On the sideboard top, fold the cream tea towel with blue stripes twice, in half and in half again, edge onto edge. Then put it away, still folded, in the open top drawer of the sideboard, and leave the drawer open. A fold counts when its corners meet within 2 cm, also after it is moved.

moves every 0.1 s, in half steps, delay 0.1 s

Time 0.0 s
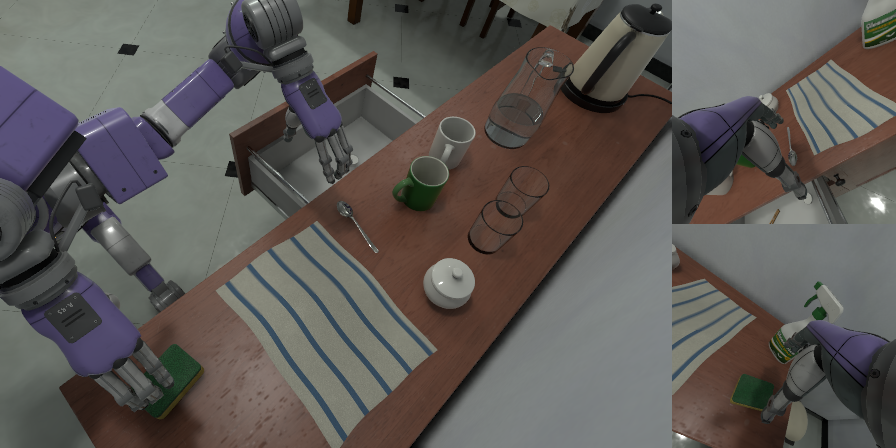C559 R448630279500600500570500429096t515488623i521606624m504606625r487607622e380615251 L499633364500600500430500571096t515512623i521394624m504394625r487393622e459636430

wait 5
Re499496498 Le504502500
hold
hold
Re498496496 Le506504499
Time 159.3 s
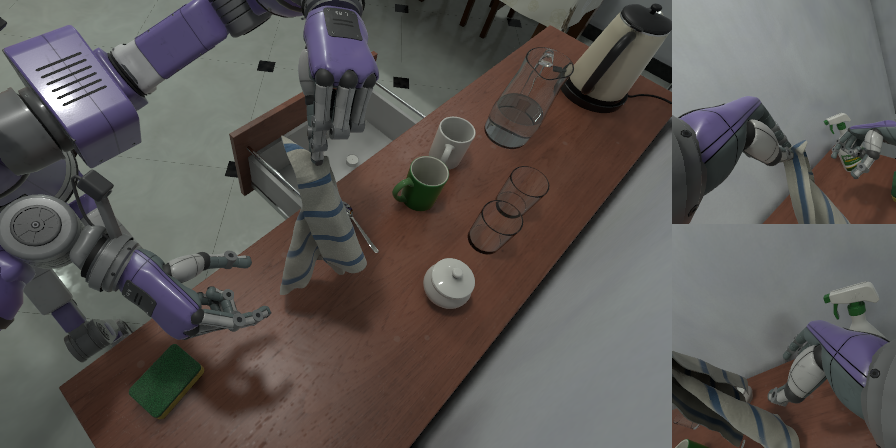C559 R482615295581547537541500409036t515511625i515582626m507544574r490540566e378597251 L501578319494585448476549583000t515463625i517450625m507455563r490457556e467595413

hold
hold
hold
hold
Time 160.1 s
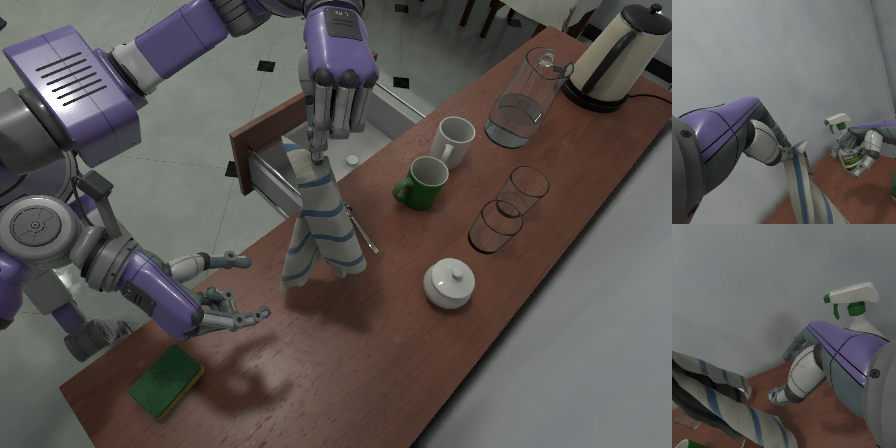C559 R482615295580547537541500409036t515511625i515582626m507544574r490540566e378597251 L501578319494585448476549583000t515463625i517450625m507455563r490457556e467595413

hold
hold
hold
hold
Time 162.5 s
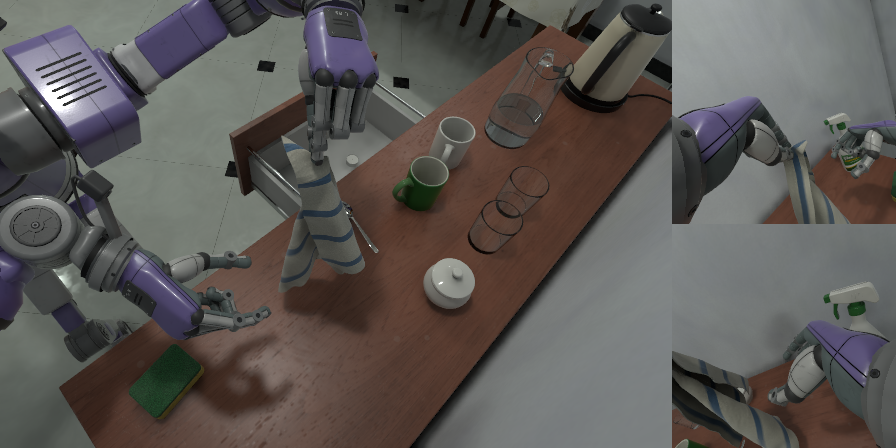C559 R482615295580547537541500409036t515511625i515582626m507544574r490540566e378597251 L501578319494585448476549583000t515463625i517450625m507455563r490457556e467595413

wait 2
R501500502t500501500
R515502510t500506500i499495500e515492515
R529504521500502500500
R538504527500504500500i500495500
R539504527500504500500t501504499i501495499
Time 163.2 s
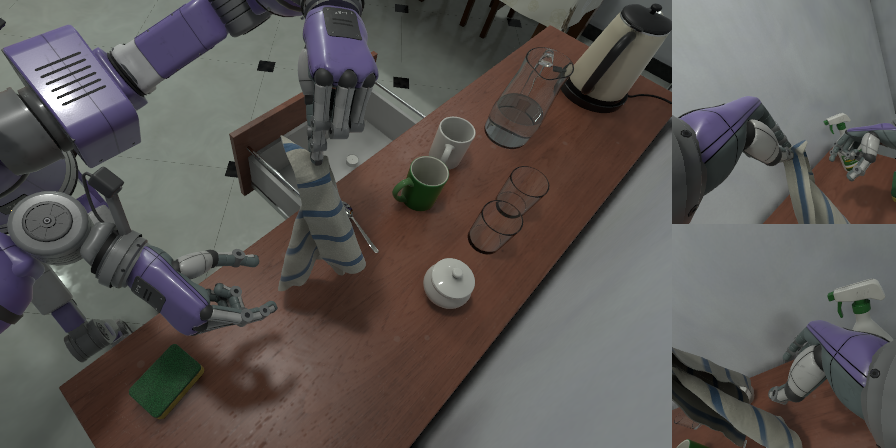C559 R486616298581547536541500409029t515516625i514578626m507544574r490540566e383596255 L501578319494585448476549583000t515463625i517450625m507455563r490457556e467594413

R539504527500504500500t501517497i502483497m500500498r500500498 L500500500
R537504526500504500500t500503499i500496499m499500500r499500500
R537504526500504500500t500497501i500504501r500500501
R533504523m500500501r500500501
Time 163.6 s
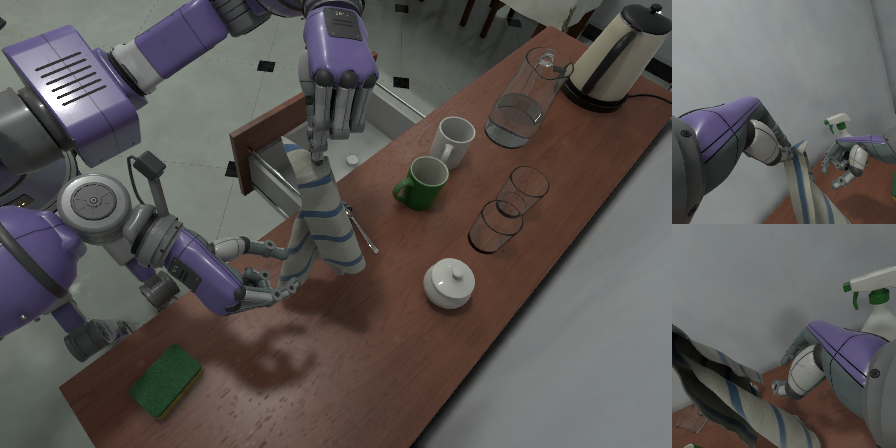C559 R495617303582547534538500408015t515525623i516568624m506544573r490540565e391597263 L501579319494585448476549584000t515463625i517450625m507455563r490457556e467594413

R519502515499502498500t500495501
hold
R499500498
hold
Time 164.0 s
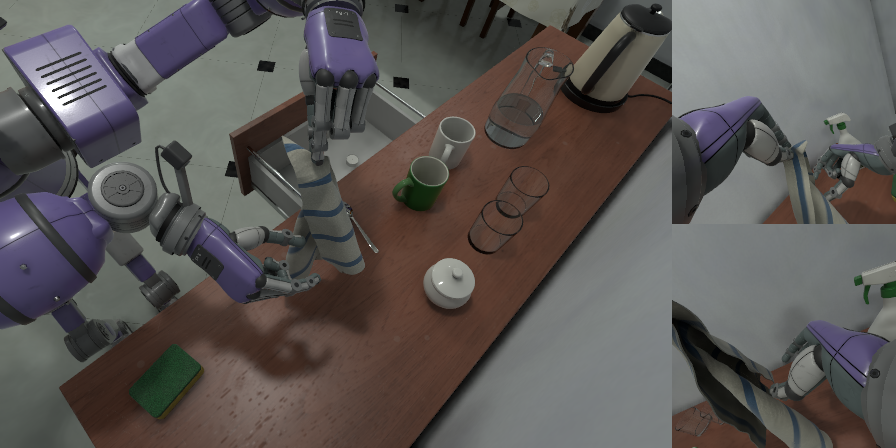C559 R498617306582547532537500407026t515518625i516575626m506544574r490540566e393597265 L501579319494585448476549583000t515463625i517450625m507455563r490457556e467594413

hold
hold
R500500500
hold
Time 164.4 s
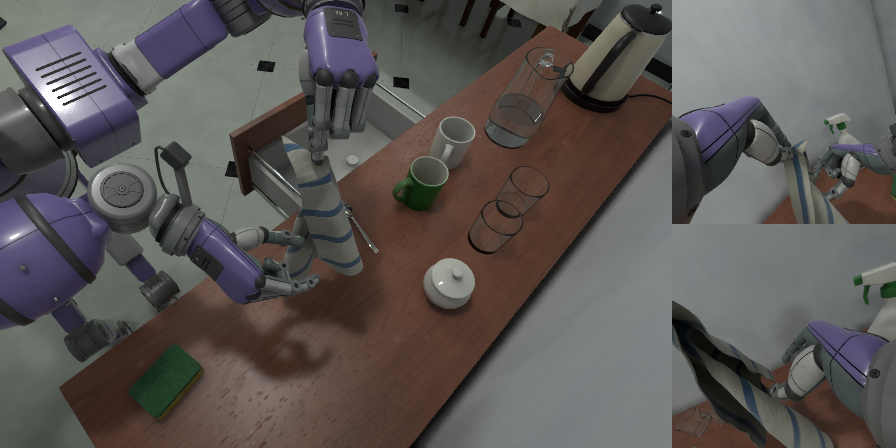C559 R498617306582547533537500407026t515518625i516575626m506544574r490540566e393597265 L501579319494585448476549583000t515463625i517450625m507455563r490457556e467594413

hold
hold
hold
hold
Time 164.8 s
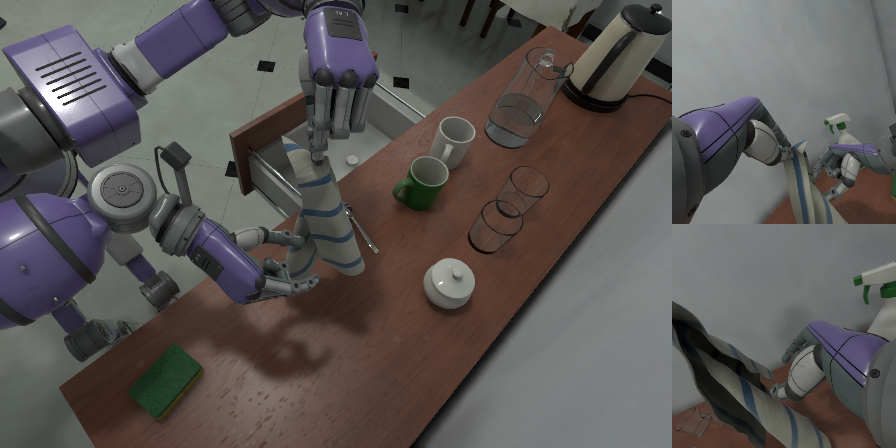C559 R498617305582547533537500407026t515518625i516575626m506544574r490540566e393597265 L501579319494585448476549583000t515463625i517450625m507455563r490457556e467594413

hold
hold
hold
hold
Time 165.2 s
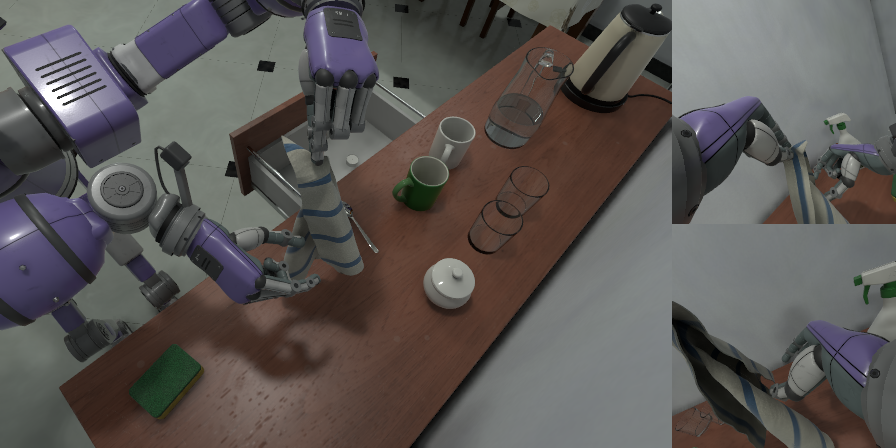C559 R498617306582547533537500407026t515518625i516575626m506544574r490540566e393597265 L501579319494585448476549583000t515463625i517450625m507455563r490457556e467594413

hold
hold
hold
hold
